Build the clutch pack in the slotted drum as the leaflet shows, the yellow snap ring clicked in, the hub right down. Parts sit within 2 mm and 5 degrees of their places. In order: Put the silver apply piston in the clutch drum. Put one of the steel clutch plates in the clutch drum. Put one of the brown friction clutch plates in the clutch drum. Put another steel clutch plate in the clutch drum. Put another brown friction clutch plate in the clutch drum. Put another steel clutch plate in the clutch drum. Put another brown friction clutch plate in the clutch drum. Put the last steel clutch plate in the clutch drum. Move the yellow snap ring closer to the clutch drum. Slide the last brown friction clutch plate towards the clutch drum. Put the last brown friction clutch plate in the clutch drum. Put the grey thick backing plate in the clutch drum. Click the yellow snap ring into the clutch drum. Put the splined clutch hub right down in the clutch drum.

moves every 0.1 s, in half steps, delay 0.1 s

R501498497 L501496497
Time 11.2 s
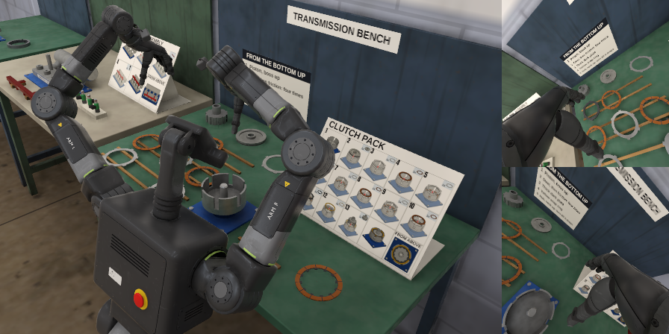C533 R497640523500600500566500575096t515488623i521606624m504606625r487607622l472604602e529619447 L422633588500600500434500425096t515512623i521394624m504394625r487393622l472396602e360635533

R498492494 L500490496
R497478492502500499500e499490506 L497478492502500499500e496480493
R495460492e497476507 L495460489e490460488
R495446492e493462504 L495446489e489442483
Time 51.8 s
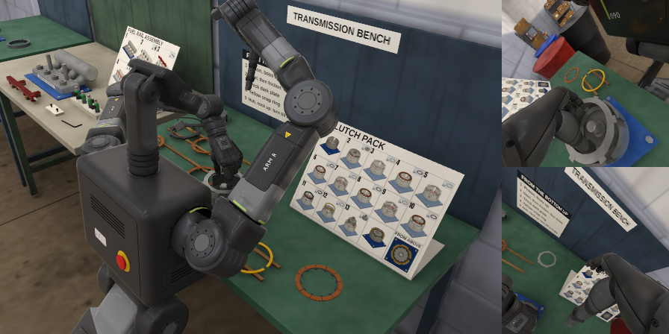C533 R507610526500600499572501570096t515488623i521606624m504606625r487607622l472604602e528593447 L478685515501600498445503584047t504501624i513420626m505460564r490463559l479462554e398646569

L499518498
L500516497
L500516497500502500500
L500524497
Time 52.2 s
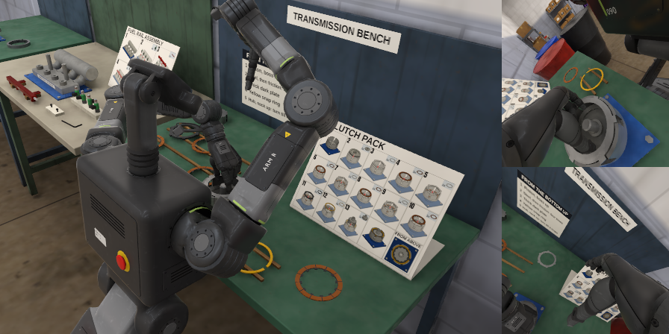C533 R507610526500600499572501570096t515488623i521606624m504606625r487607622l472604602e528593447 L478689515502600497446504584047t504501624i513420626m505460564r490463559l479462554e397648569

L500532497
L500530497
L500522497
L500512497
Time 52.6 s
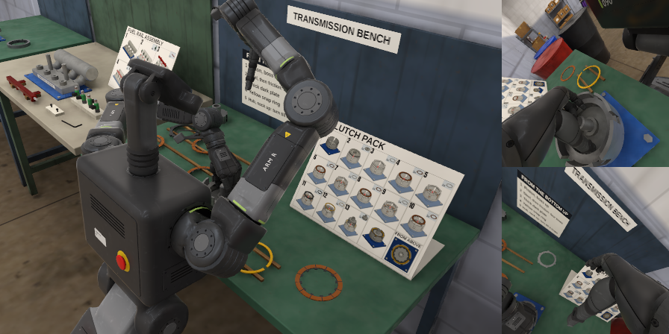C533 R507610526500600499572501570096t515488623i521606624m504606625r487607622l472604602e528593447 L478695515502600497446504584047t504501624i513420626m505460564r490463559l479462554e397651569

hold
Lt500504499i509478498
Lt501504499m501501500
Lt509503500i501501499m501497510r500497507l500499505
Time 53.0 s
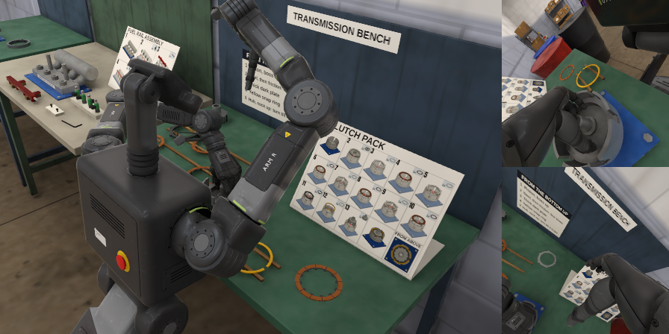C533 R507610526500600499572501570096t515488623i521606624m504606625r487607622l472604602e528593447 L478696515503600497446504584045t506499625i517418627m505459564r490463559l479462554e396651569

Lt509499500i498505499
Lt508494500i497507499
Lt504491500
Lt501491500m500499504
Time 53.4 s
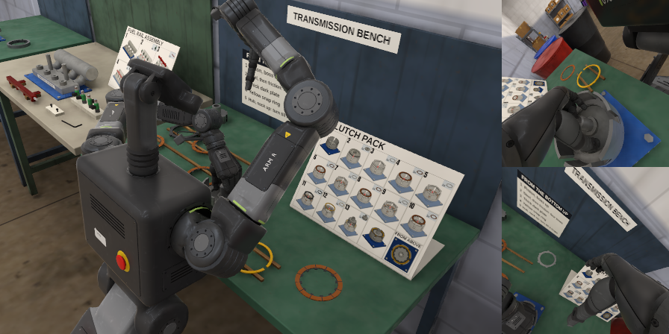C533 R507610526500600499572501570096t515488623i521606624m504606625r487607622l472604602e528593447 L478695515503600497446504584039t515494625i515424626m506457571r491460566l479461559e397651569

Lt500491500
Lt500490500i500501500
Lt500494499i501509498
Lt502475495i504528492m500499501r500500498l500500498
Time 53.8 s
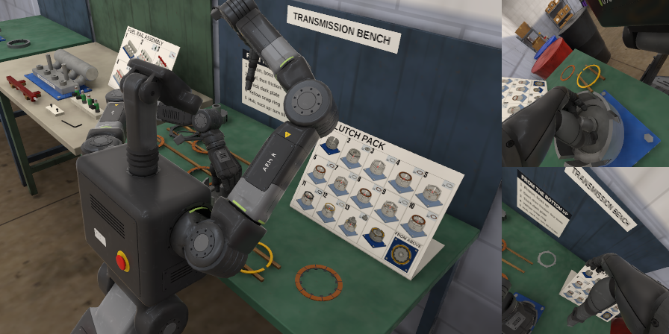C533 R507610526500600499572501570096t515488623i521606624m504606625r487607622l472604602e528593447 L478695515503600497446504584027t515484625i515427625m506457571r491460566l479461559e397651569

Lt504458485i506541482m500499498r500500497
Lt499502501i498490502m500500503r500500501l500500501
L499494496i496475506m500500503
L502482496498500501500t499508501i496471506
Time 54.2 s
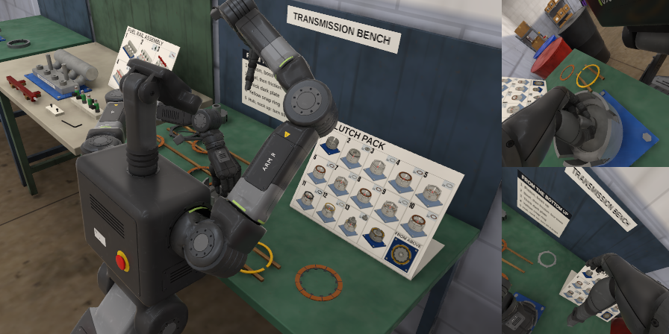C533 R506610526500600499572501570096t515488623i521606624m504606625r487607622l472604602e528593447 L478695515503600497446504584018t515478624i516434624m507457571r491460566l479461559e397651569

L501460502i499489501m499500505e496480501
L496440511500498500500t500501500i500499500m500500502e489470498
L485440529i500504500
L476456551501496502500i500503500
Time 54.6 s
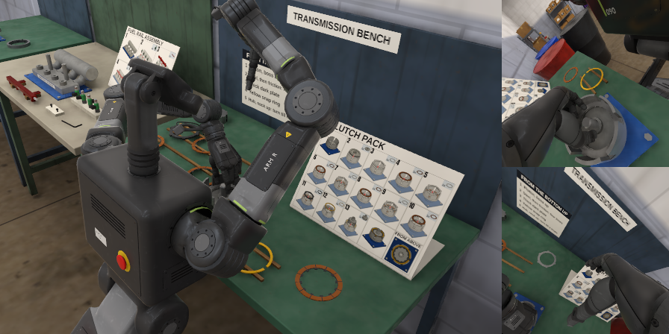C533 R507610526500600499572501570096t515488623i521606624m504606625r487607622l472604602e528593447 L477685518502600497445504584028t515482625i515423626m506456575r491460566l479461560e394647569

L467476573501494502500
L464490588501494502500
L460502593502494503500
L460508593504492502500
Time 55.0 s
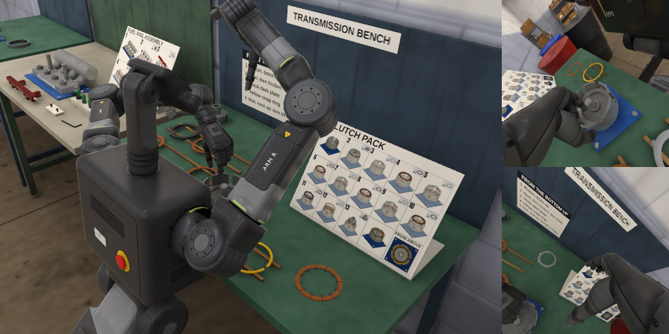C533 R507610526500600499572501570096t515488623i521606624m504606625r487607622l472604602e528593447 L470683535502600497442503581026t515482625i515425626m507456575r491460566l479461560e383648567

L462522589504492502500
L464536585504492502500e459506486
L467550575502494503500e469504489
L471558567503494500500
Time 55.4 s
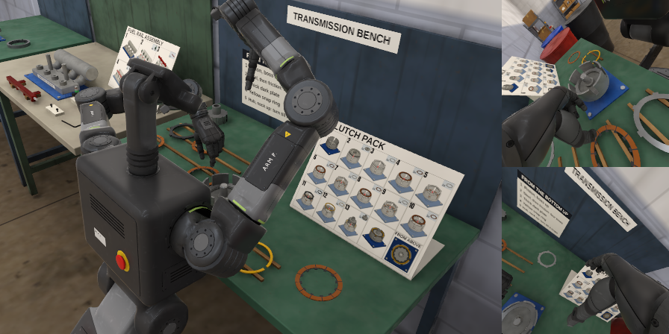C533 R507610526500600499572501570096t515488623i521606624m504606625r487607622l472604602e528593447 L462690553501600499437501578026t515482625i515425626m507456575r491460566l479461560e374649564

L478556550503496500500
L484548535503496500500
L492534519
L498522507
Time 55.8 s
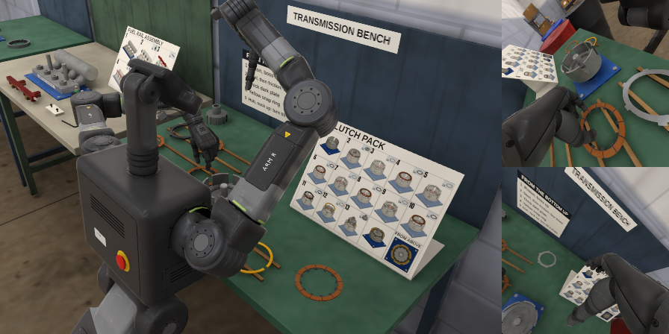C533 R507610526500600499572501570096t515488623i521606624m504606625r487607622l472604602e528593447 L458700562501600500435501576026t515482625i515425626m507456575r491460566l479461560e371651563

L500510500
hold
hold
hold
L499506496t500503500i500498500
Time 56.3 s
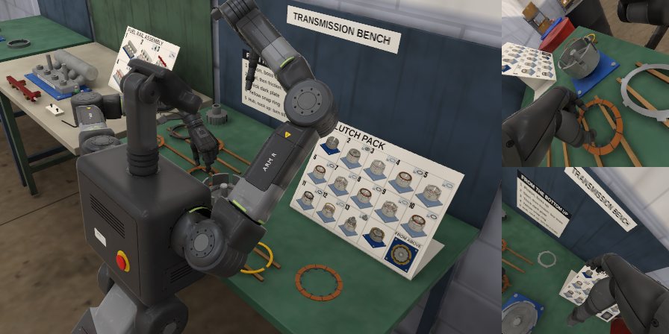C533 R507610526500600499572501570096t515488623i521606624m504606625r487607622l472604602e528593447 L458702562501600500435500576026t515482625i515425626m507456575r491460566l479461560e371652563

L499518496
L499532496t500502500i500498500
L500540497
L500534497
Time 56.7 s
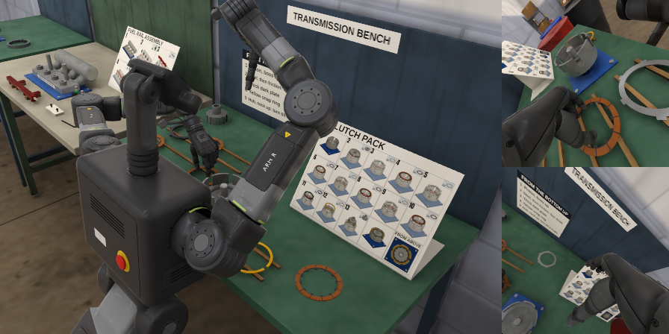C533 R507610526500600499572501570096t515488623i521606624m504606625r487607622l472604602e528593447 L458708562500600500435500576030t515484625i515423626m507456575r491460566l479461560e371653562

L500522497
L500508497
hold
hold
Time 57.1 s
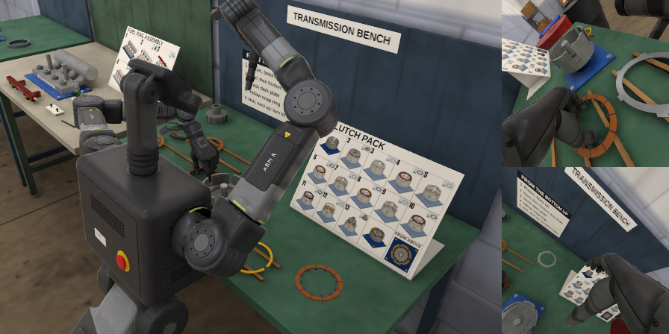C533 R507610526500600499572501570096t515488623i521606624m504606625r487607622l472604602e528593447 L458711562501600500435500576030t515484625i515423626m507456575r491460566l479461560e372654563

hold
Lt498517500i506483500m499503490r500502492l501501494
Lt496527498i506482500
Lt495530496i510478498m499503491
Lt496528493i512479496
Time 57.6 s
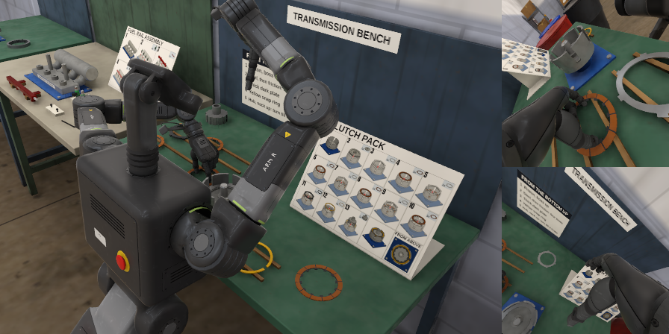C533 R507610526500600499572501570096t515488623i521606624m504606625r487607622l472604602e528593447 L458711562501600500435500576043t512495626i520415626m506459565r491462559l479462554e372654563

Lt496533489i511479496
Lt495537486i507479497
L499500498501500502500t492536486i500478497
Lt489532486i493478497
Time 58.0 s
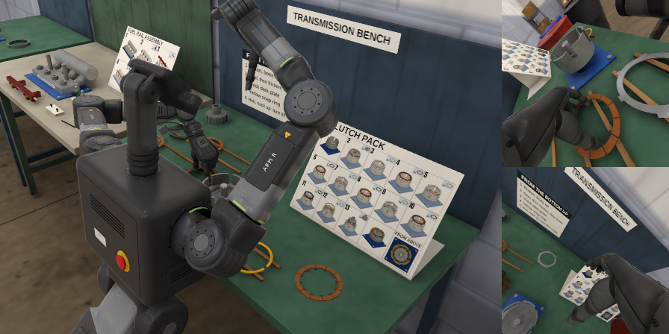C533 R507610526500600499572501570096t515488623i521606624m504606625r487607622l472604602e528593447 L458711561501600500435501576045t512500626i525420627m505460564r491462559l479462554e372654563

Lt487528487i492478497
L500502500501500502500
hold
hold
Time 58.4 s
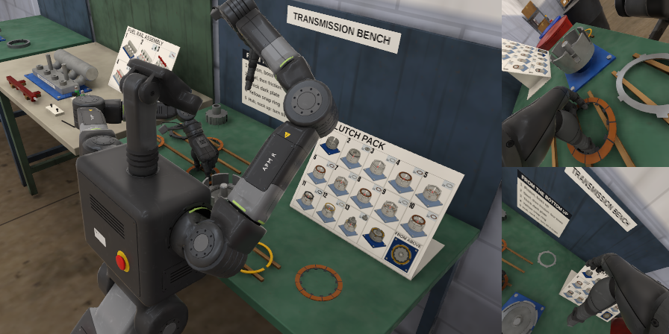C533 R506610526500600499572501570096t515488623i521606624m504606625r487607622l472604602e528593447 L458711561500600499435501576046t502502624i517422627m505460564r491462559l479462554e372654563

L500492497
L502482496
L506460491
L508442481500504500500
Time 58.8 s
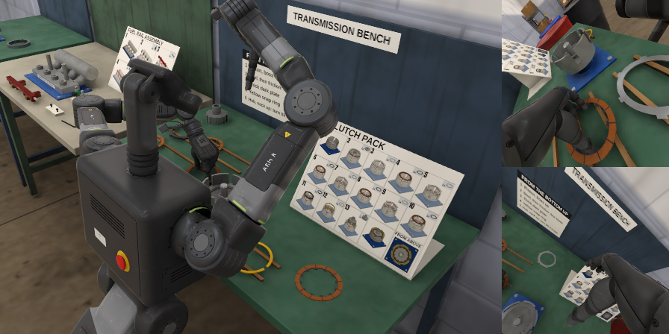C533 R507610526500600499572501570096t515488623i521606624m504606625r487607622l472604602e528593447 L458708561500600500435500576046t502502624i517423627m505460564r491462559l479462554e372654563

L513424465500506500500
L520416450500508500500
L525414441500508500500e523476510
L529418435500510500500e531472511
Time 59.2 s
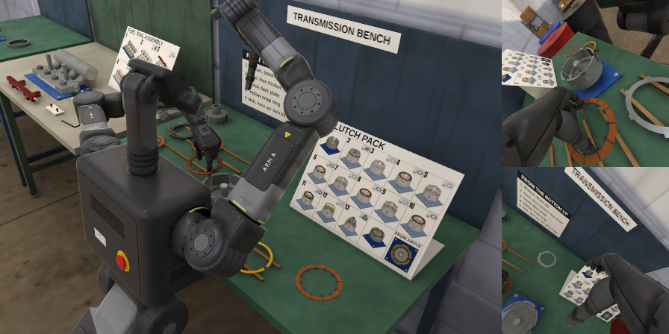C533 R507610526500600499572501570096t515488623i521606624m504606625r487607622l472604602e528593447 L462692552500600500439500579046t502502624i517423627m505460564r491462559l479462554e375650564

L532436423500510500500
L538452411500510500500
L542476403500510500500
L543486402499508498500
